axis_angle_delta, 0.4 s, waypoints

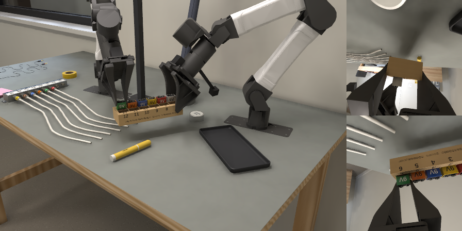R 329 -9 109, 39 56 -73, -81 59 1, 25. L 212 93 77, 59 -41 -70, 59 81 3, 62. Camera 972 535 429, -79 -46 -40, -51 86 0

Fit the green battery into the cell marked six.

right position: 0.0 0.1 -0.4; rotation: 0.95 -0.07 -0.30 0.6; gripper: 1.5
left position: 0.0 0.1 -0.1; rotation: 0.95 0.27 0.16 0.3; gripper: 5.2
